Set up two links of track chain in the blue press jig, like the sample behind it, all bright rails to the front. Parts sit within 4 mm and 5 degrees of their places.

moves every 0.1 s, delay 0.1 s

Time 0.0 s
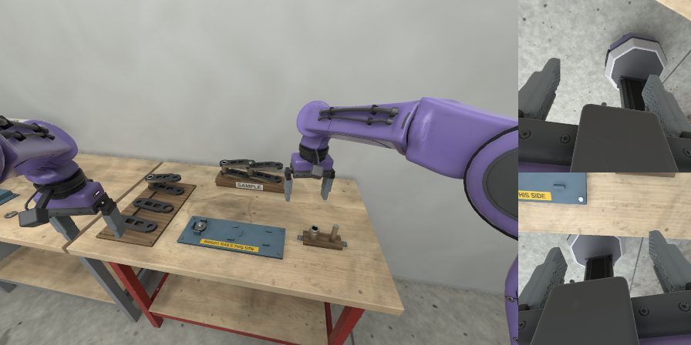C533 R527592358500600500600500506094e553521279 L402592324500600500600500506094e448515258 E496533

hold
B501500502
B504500509
B508500519
B513500528
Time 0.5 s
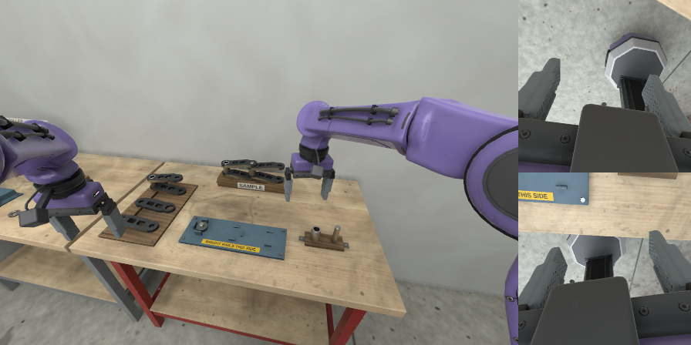C533 R527592358500600500600500506094e553521279 L402592325500600500600500506094e448515258 E496533

R498501502 L498501501 B517501536
R498501502 L498501501 B521501545
R498500501 B524501552
B527501558
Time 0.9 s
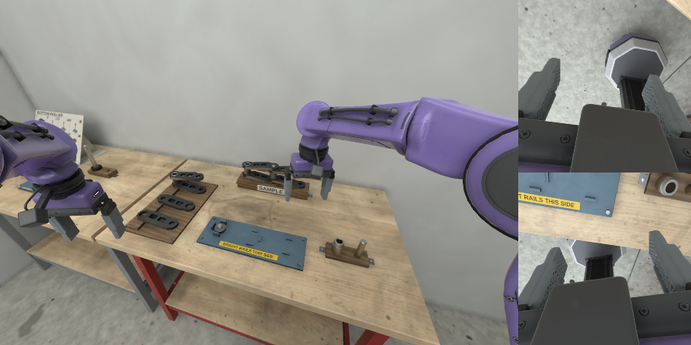C533 R527592358500600500600500506094e554521277 L402592324500600500600500506094e448515257 E496533

L499500500 B529502565
R498500500 B532502571
L498501500 B534502574
L498501500 B536503577
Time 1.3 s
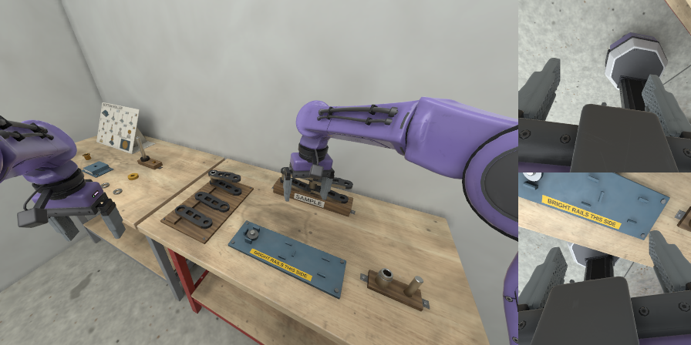C533 R526592358500600500600500506094e554521276 L402592324500600500600500506094e449515257 E496533

B537503581
B538503581
L499500499 B538503581
B538503582
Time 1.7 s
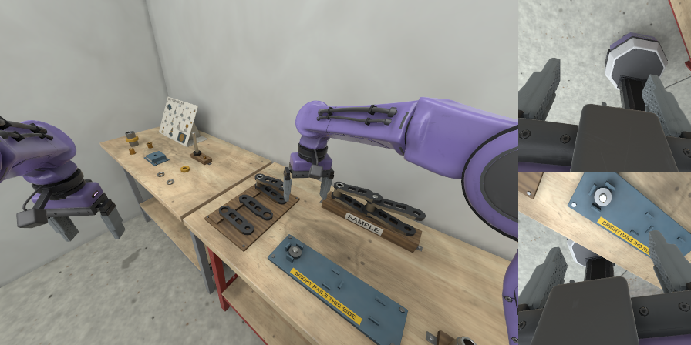C533 R526592358500600500600500506094e554521275 L401592324500600500600500506094e449515257 E496533

B537503580
B535503577
B533503573
R500499499 B532503568
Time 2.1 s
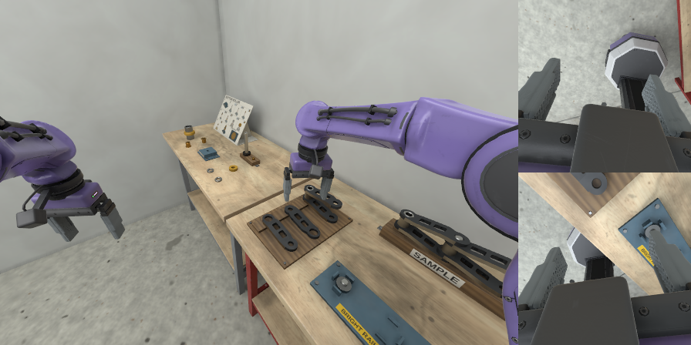C533 R526592358500600500600500506094e552521279 L402592324500600500600500506094e447515257 E496533

B530502562
B526502555
L501499500 B523502549
R501499498 L501499499 B519502542
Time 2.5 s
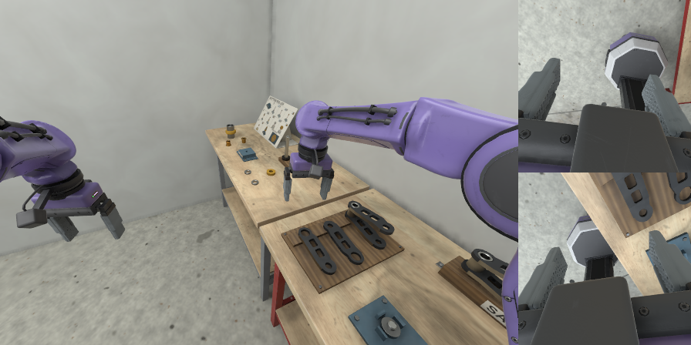C533 R527592358500600500600500506094e554521276 L402592324500600500600500506094e449515257 E496533

R501499498 L501499499 B516501533
B512501525
B508501517
R503500499 L502499500 B503501509
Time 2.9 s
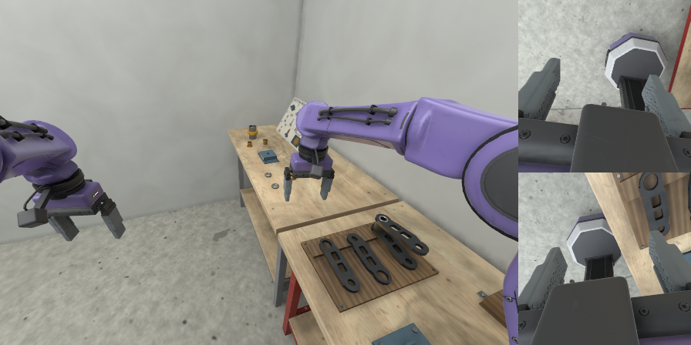C533 R527592358500600500600500506094e553521279 L402592324500600500600500506094e448515257 E496533

B500501500
B499501493
B500501485
R500500500 B500501477
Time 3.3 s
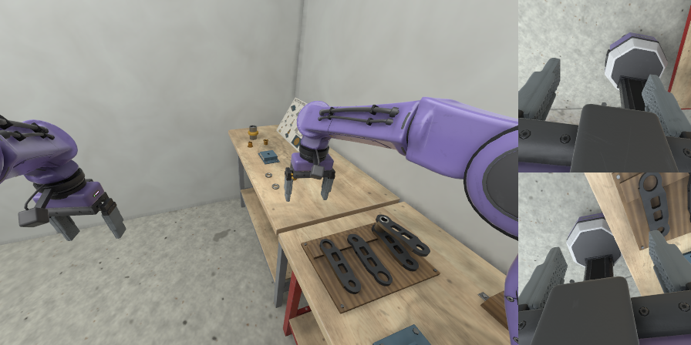C533 R527592358500600500600500506094e553521279 L402592325500600500600500506094e448515258 E496533

L501501502 B500501468
B500501461
R502499499 L502499500 B500501454
B500501447
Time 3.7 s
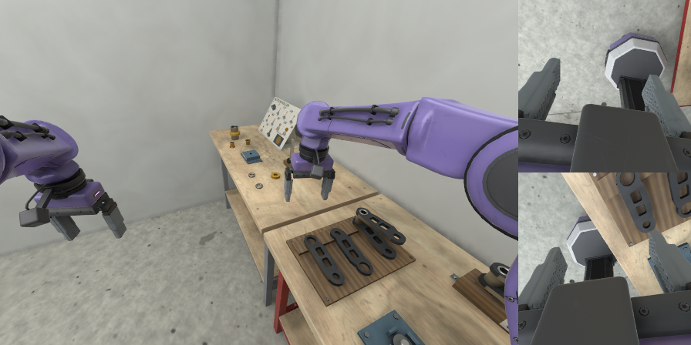C533 R527592358500600500600500506094e552521280 L402592325500600500600500506094e447515257 E496533

B500501442
R501500500 L501500500 B501501437
B501501432
B500501427
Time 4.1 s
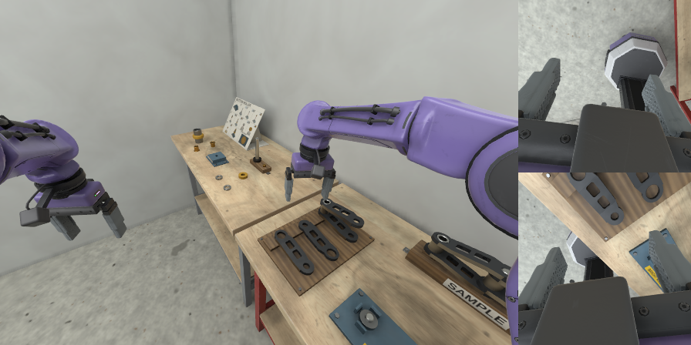C533 R527592358500600500600500506094e551521280 L402592325500600500600500506094e447515256 E496533

B500501423
L501499499 B501501421
R501500499 B501501418
B501501416
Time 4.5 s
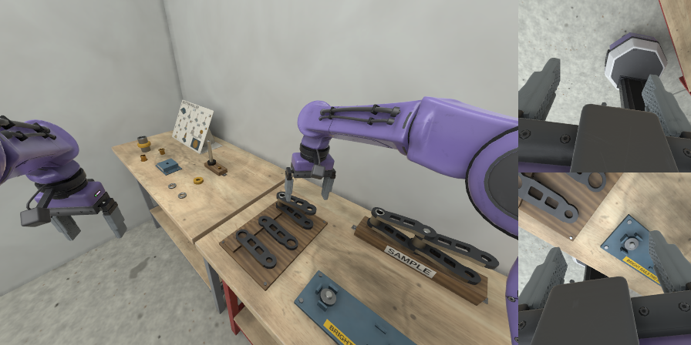C533 R527592358500600500600500506094e551521281 L402592325500600500600500506094e446515256 E496533

B501501416
B501501416
B501501416
B501501417
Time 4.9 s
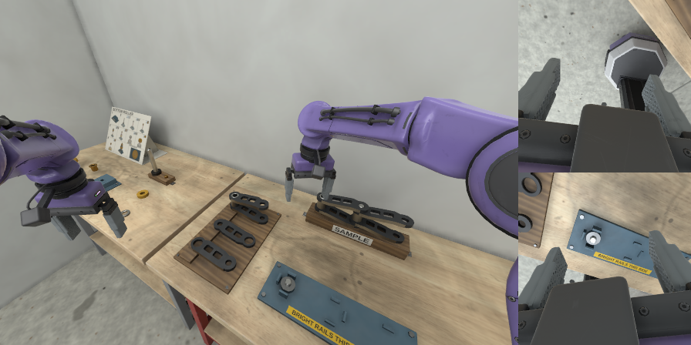C533 R528592358500600500600500506094e551521281 L402592325500600500600500506094e446515256 E496533

R500499499 B501501419
B501501422
B501502425
B501502429
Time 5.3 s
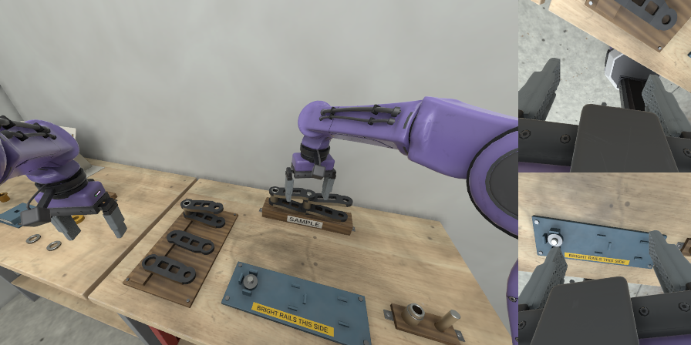C533 R528592357500600500600500506094e551521280 L402592325500600500600500506094e446515256 E496533

B501502434
R499500500 B501502440
B502502445
B502502451
